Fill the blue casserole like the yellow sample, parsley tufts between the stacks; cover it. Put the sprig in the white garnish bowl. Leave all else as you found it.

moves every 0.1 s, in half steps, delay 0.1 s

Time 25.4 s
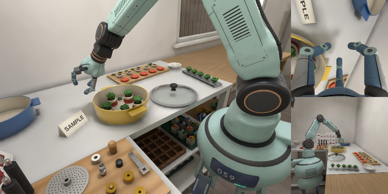C529 R428569404441579514458455579050t500467646i529517647m471516647e529473357

R397502477494508518500
R394502476494508518500
R395502478494508518500
R397500477493508516500
R395500475493508516500
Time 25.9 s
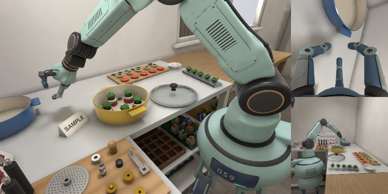C529 R399569397430570516472454584050t500467646i529517647m471516647e514485358

R394502476493506516500
R392504477493506516500
R395506478495506515500
R397508477495506515500
R399514477494504513500
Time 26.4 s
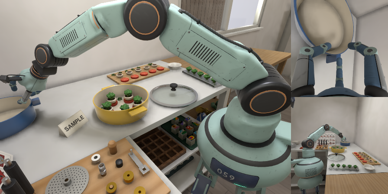C529 R370569389423562516483457589050t500467646i529517647m471516647e499504359

R420520484496502509500
R449524489498502508500
R472520496
R488514500
hold
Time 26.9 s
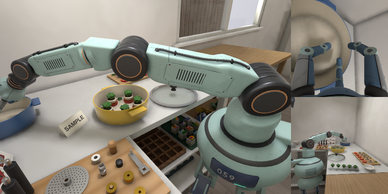C529 R352574385419557516489459590050t500467646i529517647m471516647e488530361

R500502500
hold
hold
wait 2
R502504496501498497500
R507510493501496494500
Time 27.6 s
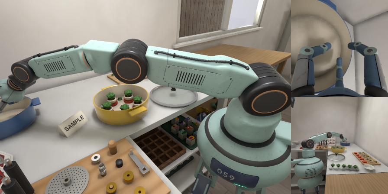C529 R352575385419557516489459590050t500467646i529517647m471516647e488531361

R507520493503496493500
R507526493503496493500
R504524495
R502516499
R505510504
